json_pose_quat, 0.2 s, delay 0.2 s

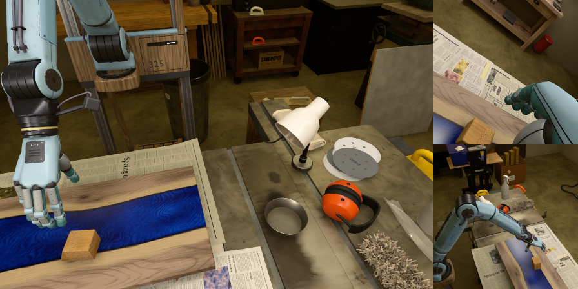R 830 -113 233, -1 0 -100, 100 -10 -1, 95, tips 15 -8 124, 21 102 125, 4 102 126, -12 102 122, -27 98 106. Camera 1227 128 671, -74 15 -66, 21 98 -1
{"arm": {"position": [0.830, -0.113, 0.233], "rotation": [0.003, -0.741, -0.672, 0.003], "gripper": 0.095, "thumb": [0.015, -0.008, 0.124], "index": [0.021, 0.102, 0.125], "middle": [0.004, 0.102, 0.126], "ring": [-0.012, 0.102, 0.122], "little": [-0.027, 0.098, 0.106]}}

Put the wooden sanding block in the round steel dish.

{"arm": {"position": [0.855, -0.124, 0.163], "rotation": [-0.001, -0.752, -0.659, 0.002], "thumb": [0.015, -0.009, 0.125], "index": [0.021, 0.103, 0.125], "ring": [-0.013, 0.103, 0.122], "little": [-0.028, 0.101, 0.104]}}
